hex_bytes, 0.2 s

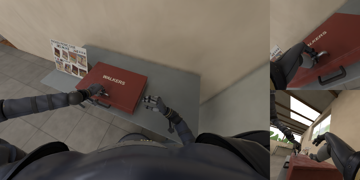R 62 525 229, -92 24 30, -14 -93 34, 37, tips 15 21 125, 24 73 126, 6 73 126, -10 40 66, -21 39 60. L -242 584 335, 7 98 19, -37 20 -90, 0, tips 17 -42 123, 25 -52 125, 7 -48 123, -10 -43 56, -22 -42 51. Base. Head -3 58. Camera 727, 0 85 53, 100 0 0

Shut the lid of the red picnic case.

8008008008008008009C380080080080080080080080080080080080080080080080380B803800800800FFF80785D8158137AF8178037CE80B800800800800800800800800800800800
